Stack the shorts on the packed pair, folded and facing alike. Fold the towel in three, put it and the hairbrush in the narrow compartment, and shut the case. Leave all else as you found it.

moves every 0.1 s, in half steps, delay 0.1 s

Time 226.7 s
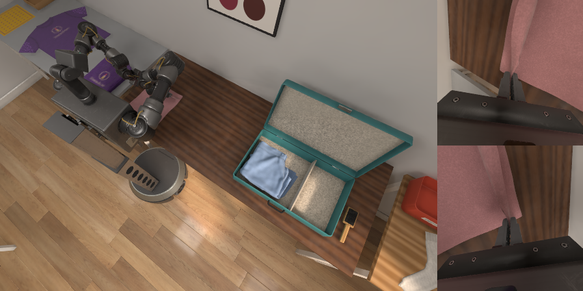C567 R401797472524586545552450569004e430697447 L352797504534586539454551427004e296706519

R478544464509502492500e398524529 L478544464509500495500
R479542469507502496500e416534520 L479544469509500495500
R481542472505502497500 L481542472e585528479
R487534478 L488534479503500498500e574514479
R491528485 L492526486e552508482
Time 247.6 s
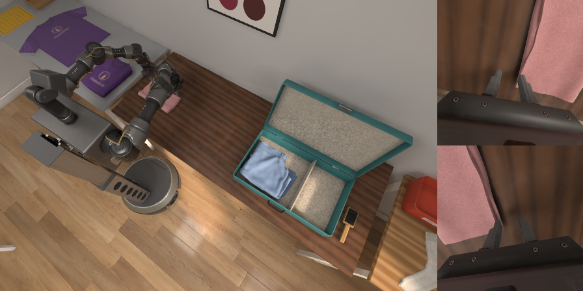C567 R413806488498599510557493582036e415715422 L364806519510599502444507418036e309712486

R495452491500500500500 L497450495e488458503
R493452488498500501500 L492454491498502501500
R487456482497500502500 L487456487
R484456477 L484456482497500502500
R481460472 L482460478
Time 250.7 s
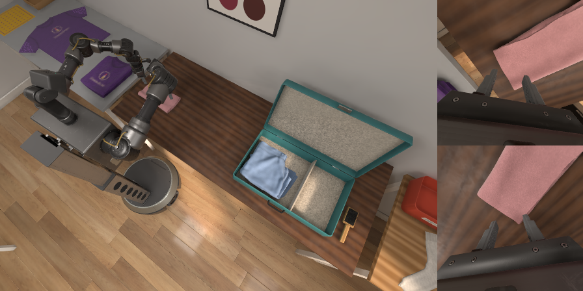C567 R403792470498600503469496595053e425694415 L351792505502600497531496405054e295702490

R495522491501462502503 L493522492499462498503
R494524490501462502500 L491524494499462498500
R495526489501462502500e512518497 L491526494497462499500
R497530490504462502500e515526498 L493530492496462498500
R499532491504462502500 L493532492498462497500
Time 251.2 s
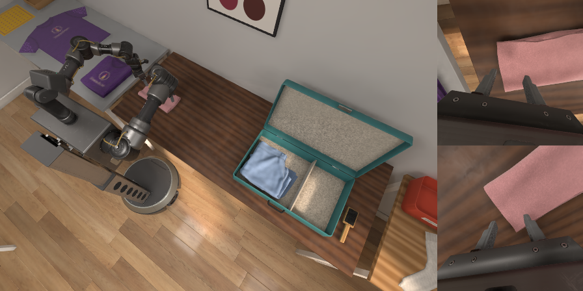C567 R401798467496600504437495577056e427697415 L349798503504600495563494423057e291709492

R499532491501464502500 L494530494499466498500
R498526492501470502500e506520499 L493526497499470498500
R496520493503478501500e512526497 L495522496497476499500
R499514494503486501500 L496514498499484498500
R499504498500492500500
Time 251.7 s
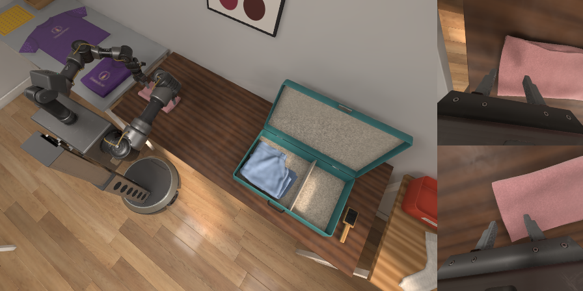C567 R401805465494600504420493559056e429702415 L348805502507600495580492441057e288715493

hold
R500498500500500500500
L500500500
hold
R500500500
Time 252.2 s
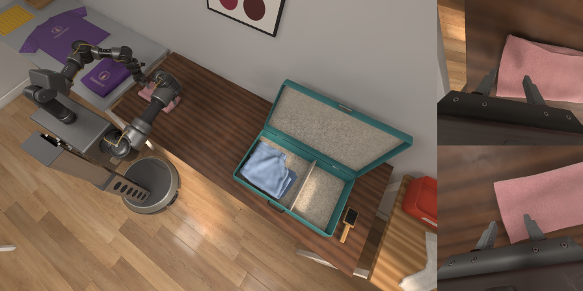C567 R401806465493600504418492556056e429702415 L348806502507600496582492443057e287715493

hold
hold
R500504500 L498504501
R500508500 L500508500
R499514503 L498514501
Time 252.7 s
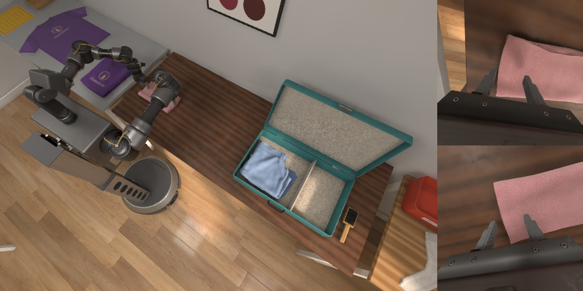C567 R401806465493600504418492556056e429703415 L348806502507600496582492443057e287715493

R499516503 L498516501
R498516501 L498516501
R498516501 L500516500498500501500
R498516501 L500516500
R500516500 L500516500501500502500
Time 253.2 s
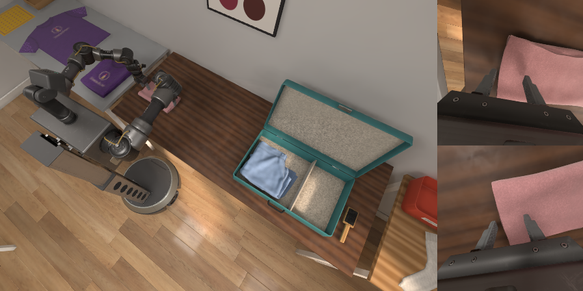C567 R401810465493600504418492556056e428706416 L348810502507600495582492443057e288718492

R500516500 L501516502
R500516500 L500516500
R500516500 L500518500
R500514500 L499516498
R500512500 L500512500
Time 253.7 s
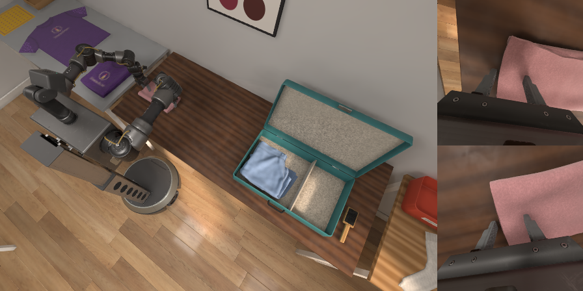C567 R401814465493600504418492556056e427709416 L348814502506600496582492443057e289720492

L500508500
hold
R500506500
hold
hold
R498506501500502500495 L501506497500500500494
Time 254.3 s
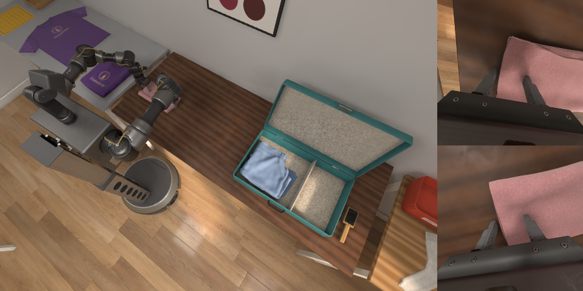C567 R400815465493600505418491556056e427710416 L348815502507600496582492443057e289721492

R497506502500502500490 L502506496498500501490
R497506502 L502506496498500501500
R498506501500500500494 L502506499500500500494
R497504502 L503506498499500498500
R498506501498500501495 L502506499500500500494
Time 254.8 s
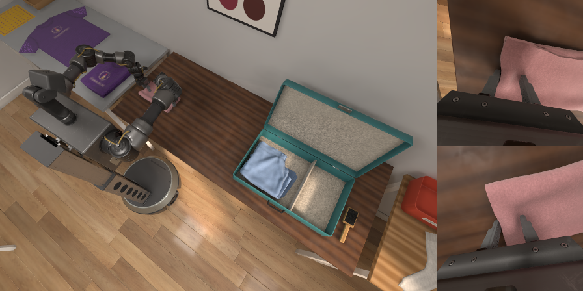C567 R399815466492599506418490557042e428710416 L349815501508600495582490443042e289721492

R497506502498500501500 L503506498498500501500
R498506501501500502495 L501506497498500501495
R498506504 L502506496499500498500
R498506501501500502496 L502506499499498498496
R497506502 L503506498499500498500
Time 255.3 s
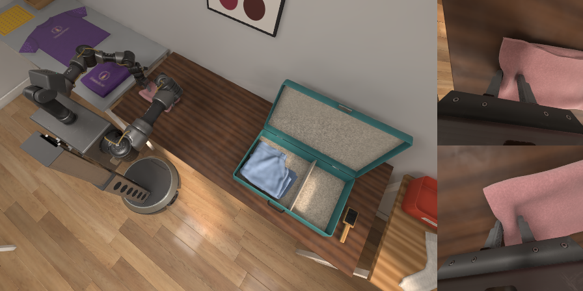C567 R398815467490599508419487557029e428711416 L350815500510599493581488443029e289722492

R498506501499500503495 L502506499497500499495
R497506502499500503500 L503506498497500499500
R498506501501500502496 L502506499497500499496
R497506502501500502500 L502506496499500498500
R498506501501500502495 L501506497498500497495
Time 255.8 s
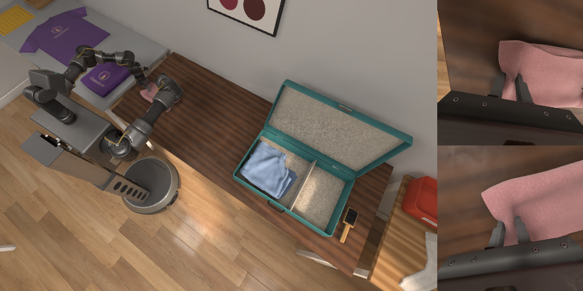C567 R397815468488599509419485556023e429711415 L351815500512599491581485443023e288722492

R497504502501500502500 L503506498
R497506502501500502494 L503506498499500498494
R497506502 L505506497499500498500
R498506504499500503494 L503506498499500498495
L503506498
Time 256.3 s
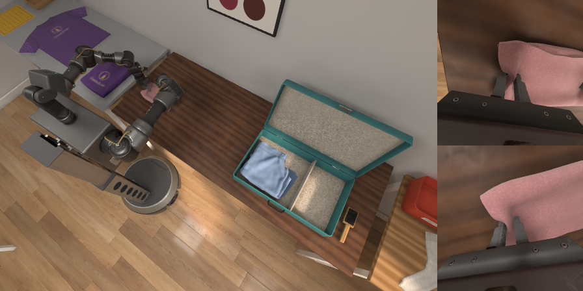C567 R397814468486599510419483556016e430711415 L352814499514598490581483444015e287723492

R497506502500500500493 L503506498498500501494
R497506502 L505506497
R497506502 L503506498
hold
hold
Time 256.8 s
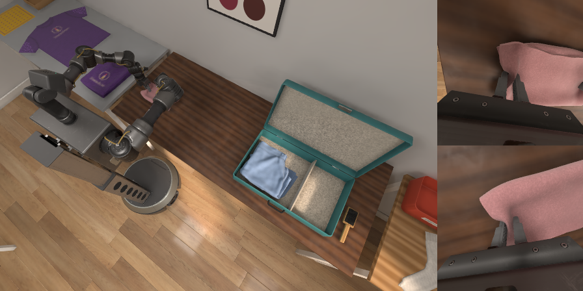C567 R396814468486599510419483556014e429711415 L352814499514598490581483444013e288723492

R498508501499500503490 L502506499500500500490
hold
R498510501498500501495 L500508500500500500497
hold
R499510498498500501494 L500508500500500500495
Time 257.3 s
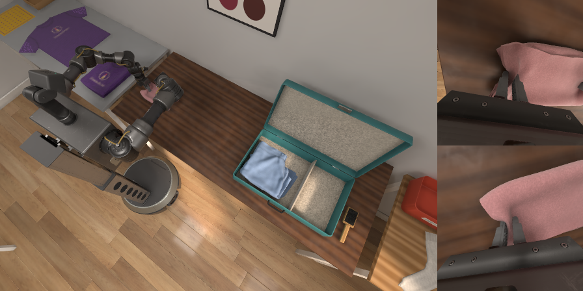C567 R396814469486598510419483556012e429711415 L352814499514598490581482444010e288723492

hold
hold
hold
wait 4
R499504498 L500500500
R499496498 L500494500e501484502
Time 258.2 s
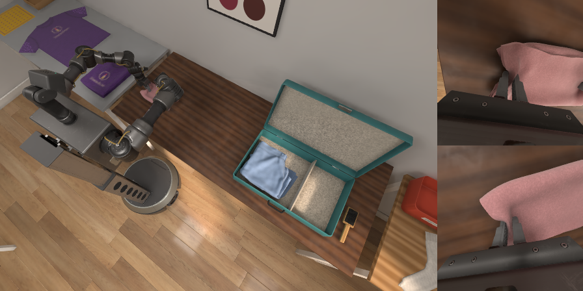C567 R396814469486598510419482556012e429711415 L352814499515598490581482444009e287723492

R499488498 L501484502e498480501
R499478498500500500495 L500474500
R500466500500500500495 L502466499
R499464498500500500495 L501466497
R499464498 L501464497
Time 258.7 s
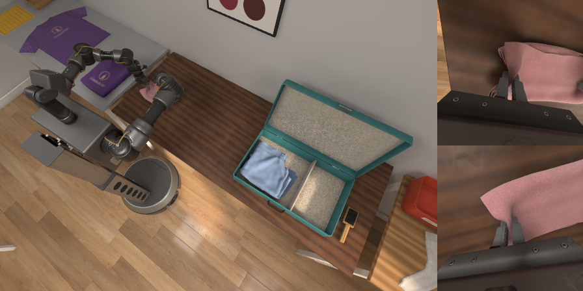C567 R396809469486598510419483556010e430708415 L352809499514598490581482444009e287719493

R498466497 L500464496
R498464497 L500464496
R499464494 L499466494
R499464494e501470495 L498464492
R498466492e500470496 L497466490
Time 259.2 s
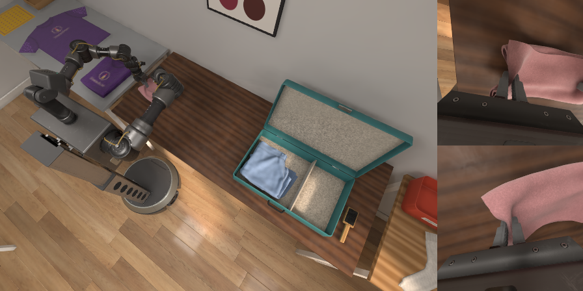C567 R395800468486598510419483556010e431701413 L352800498514598490581482444009e285714493

R495468491 L497468490
R495468491 L499470491
R498474492 L499476491
R499482494 L499482494
L501490497
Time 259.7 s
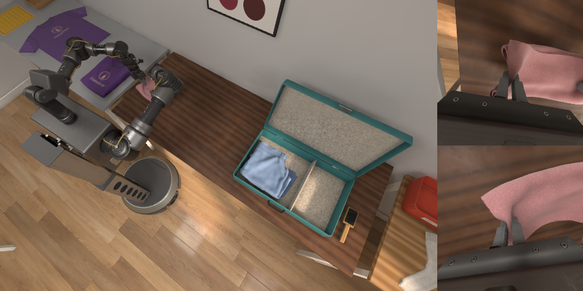C567 R394792466486598510419483556010e433694411 L352792495514598490581483444009e284709493

L500496500500502500500
hold
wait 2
R500498500
R500496496500502500500 L502496496500502500500
R498490489500506500500 L505492497500506500500
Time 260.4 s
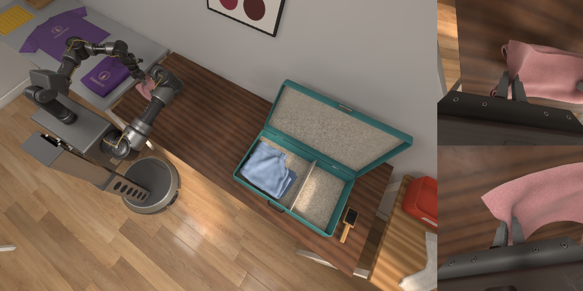C567 R394791466486598510419483556010e433694411 L352791495514598490581482444009e284709493

R498484478500512500500 L510484494500512500500
R497478469500516500500 L514478492500516500500
R496474463500520500500 L517474490501520502500e522466494
R492472460500522500500 L520472490501522502500e527454491
R492468460500524500500 L523468491500524500500e530454489
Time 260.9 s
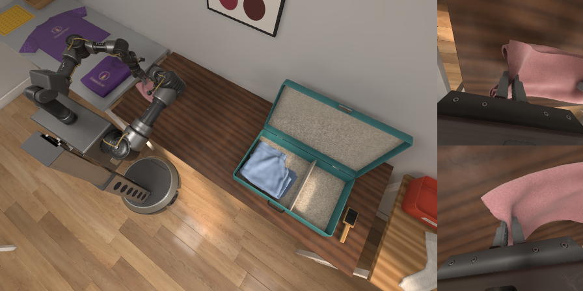C567 R393786458488598512428483567010e437690407 L356786493512599488572483433008e289702492

R492468460500524500500 L522468489500524500500
R492470460498524501500 L522470487500524500500
R490470460498524501500 L523470488500524500500
R491470461498524501500 L525468487500524500500
R491470461500524500500 L524468485500524500500e532462483
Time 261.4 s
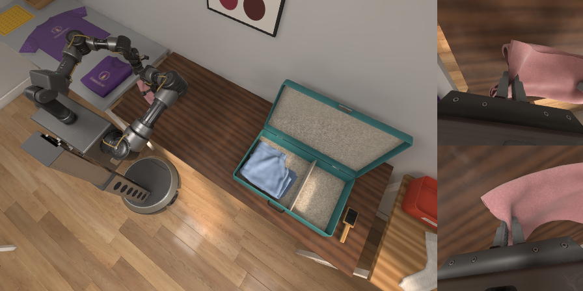C567 R391779449490598514441482579010e440685403 L361779491510598486559483421008e294696490

R490466464500524500500 L524466485500524500500e532456480
R490464464500524500500 L524466485500524500500e530460480
R488468465498524501500 L526468484502524499500
R488476465498524501500e494472490 L525474483502524499500
R486482466498524501500 L526482482500524500500
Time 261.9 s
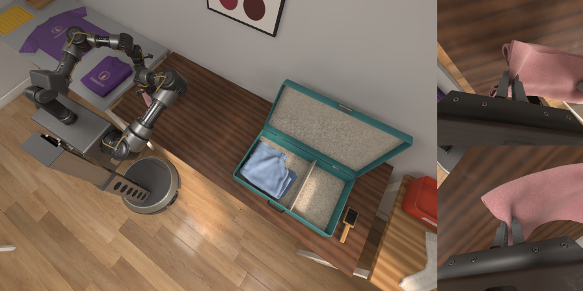C567 R389770439493598516461482590010e441677398 L368770487507599484539483410008e304686484

R485490467500524500500 L526490482500524500500
R486496469500524500500 L526496482500524500500
R490498471499522498500 L525498483500522500500
R491498477497518499500 L520498483500518500500
R491498482498514501500 L515498486500514500500
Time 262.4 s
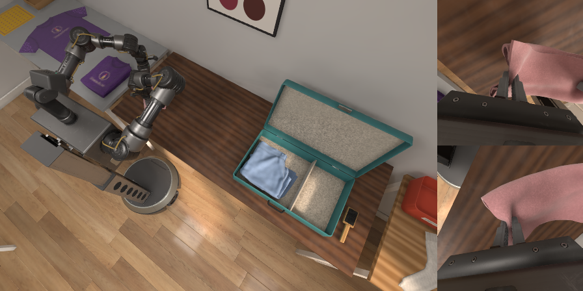C567 R386769432497598517478483596010e439674399 L374769482504598483521483404008e312685480

R494500487500510500500 L509500492500510500500
R498500492500506500500 L505500497
R499500498
hold
hold
